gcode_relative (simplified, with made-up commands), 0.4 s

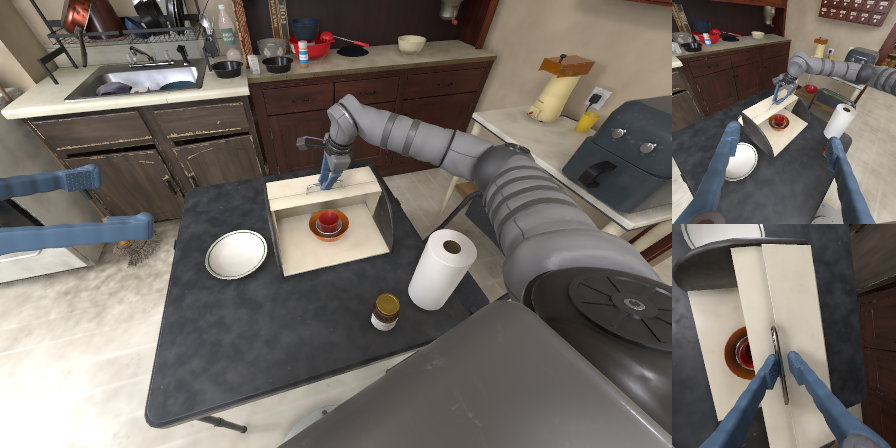R 658 -315 925, 34 9 -94, 92 -23 31, 12. L 432 89 1210, 37 -81 -45, -92 -39 -5, 124. Camera 89 -38 1426, 59 -33 -74, -49 -87 0

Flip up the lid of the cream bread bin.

T1 G91 G1 X-19.2 Y-1.4 Z33.2 A0.8 B-0.2 C-3.0 S38.6
T2 G91 G1 X-0.1 Y0.0 Z0.0
